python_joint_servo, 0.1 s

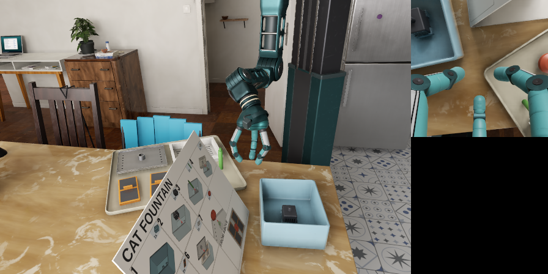R joints -41 -4 107 42 -76 102, 296 295 126, 17 22 -96, 41 -90 -14, 47, tips 0 -32 153, 27 16 153, -27 16 153. Torso joints 784. Base. Camera 614 988 592, -22 -86 -46, -96 28 -6
arm.servo_j([-0.716, -0.073, 1.865, 0.740, -1.331, 1.772])
arm.gripper.move(0.047)
arm.move_thumb(0.000, -0.032, 0.153)
arm.move_index(0.027, 0.016, 0.153)
arm.move_middle(-0.027, 0.016, 0.153)
torso.move(0.784)
base.move(0.000, 0.000, 0.000)

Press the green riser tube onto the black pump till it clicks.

arm.servo_j([-0.568, -0.160, 1.959, 0.752, -1.385, 1.710])
arm.gripper.move(0.048)
arm.move_index(0.028, 0.016, 0.153)
arm.move_middle(-0.028, 0.016, 0.153)
